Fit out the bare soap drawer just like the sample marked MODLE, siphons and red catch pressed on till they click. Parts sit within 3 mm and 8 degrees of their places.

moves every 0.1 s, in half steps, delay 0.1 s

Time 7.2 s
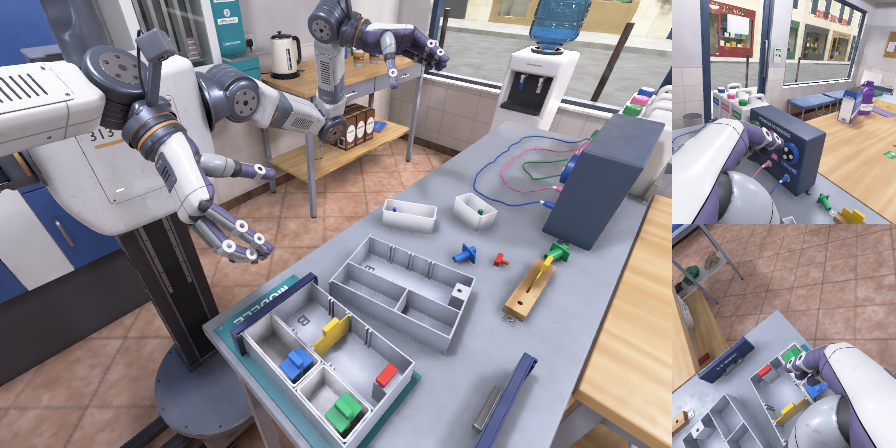C538 R477561338579556524503536407096t515488623i521606624m504606625r487607622l472604602e398522281 L544541430547563437412530464096t515512623i521394624m504394625r487393622l472396602e495592491

hold
Lm500502500
Li498500500m500519499r500511501l500502501
Li496500500m500544485r500542494l502524507
Li495500500m502554462r502563467l506554496
Lm502539457r503549448l507560468
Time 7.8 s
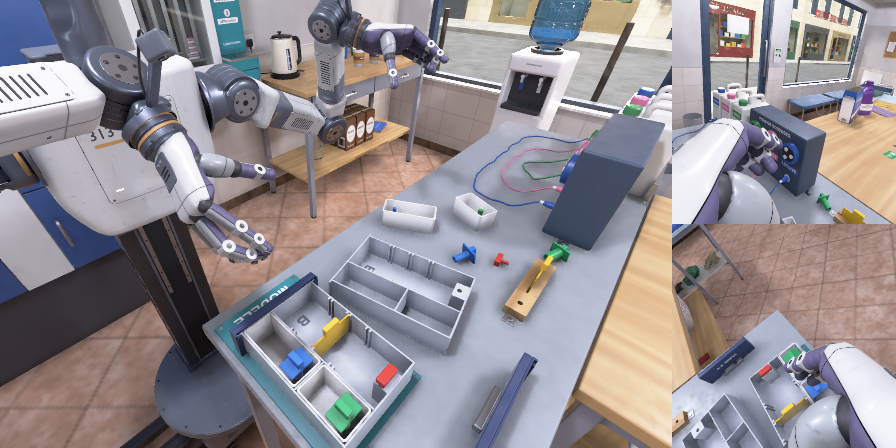C538 R477561338579556524503536407096t515488623i521606624m504606625r487607622l472604602e398522281 L544541430547563437412530464085t515512623i518395624m504430616r487425619l473413608e495592491

Li498500500m502516471r502521458l505536455
Ll501510466
Lm500501494l500499485
Lm500500495r500500498
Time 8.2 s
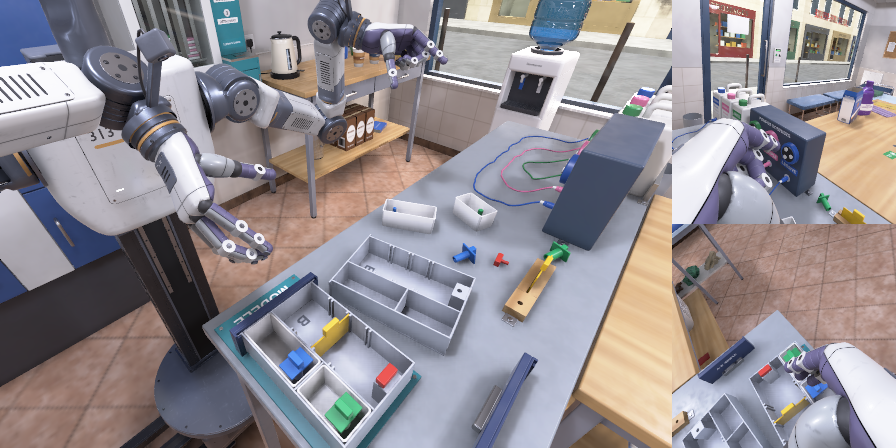C538 R477561338579556524503536407096t515488623i521606624m504606625r487607622l472604602e398522281 L544541430547563437412530464071t515512623i515395624m506457579r490461570l479462564e495592491

Lr500500498l500499497 B500496500
Lr500500498 B500484500
Lr500500498 B500469500
B500456500
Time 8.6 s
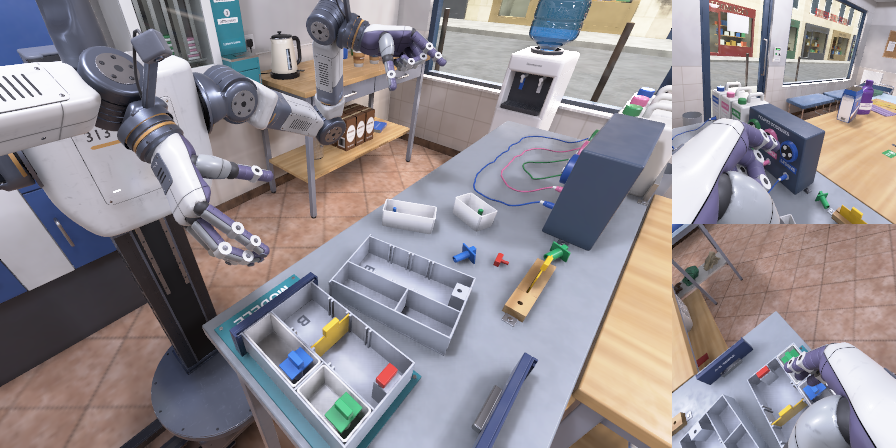C538 R476561336579557524502536407096t515488623i521606624m504606625r487607622l472604602e396522280 L542542428546562437412529464072t515512623i515394624m506456574r490461568l478461560e493592489

Lr500499499l501500500 B500446500
Lr500499499 B500442500
B500444500
B500449500
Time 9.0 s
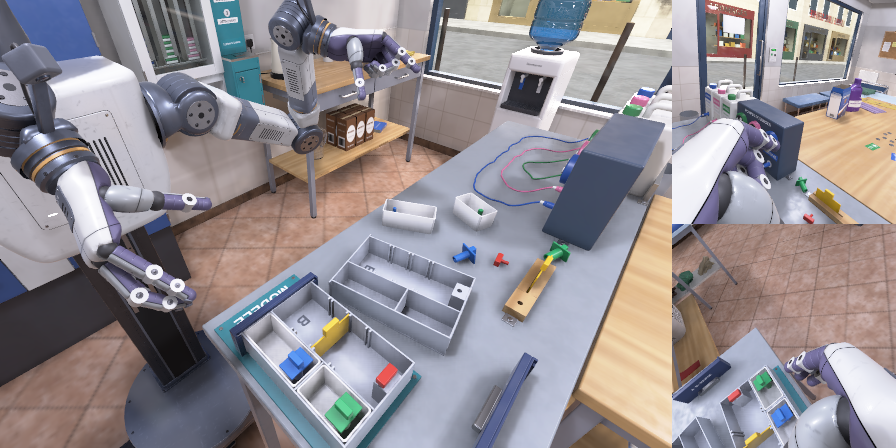C538 R460561320579556524502536407096t515488623i521606624m504606625r487607622l472604602e380522264 L526541412547562437412530464072t515512623i515394624m506456574r490460567l479461560e478592473

B500459500
B500472500
B500487499
hold
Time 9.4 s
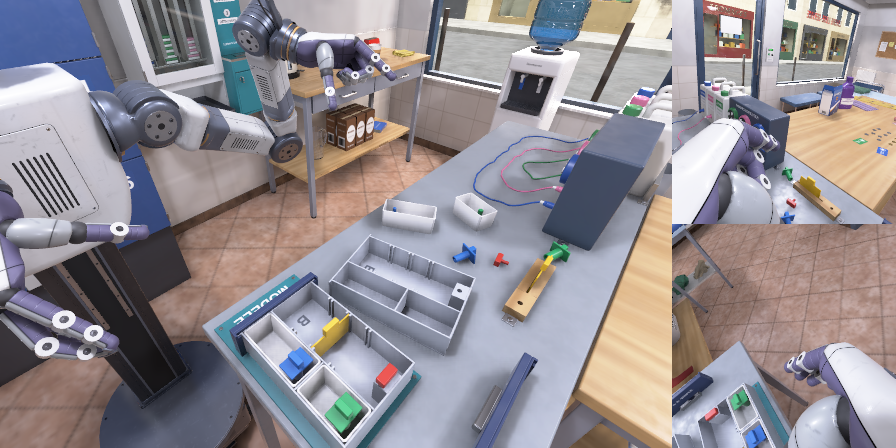C538 R446561306579556524503537407096t515488623i521606624m504606625r487607622l472604602e367522251 L512541397547563438412530464072t515512623i515394624m506456574r490460566l479461559e464592460

hold
hold
hold
hold
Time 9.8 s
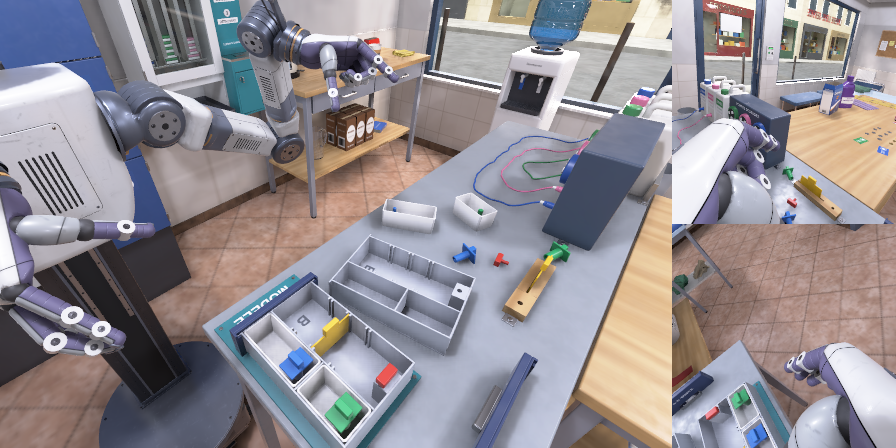C538 R447561307579556524502536407096t515488623i521606624m504606625r487607622l472604602e367522250 L514542399546563437412529464072t515512623i515394624m506456574r490460566l479461559e464592460

hold
hold
hold
hold
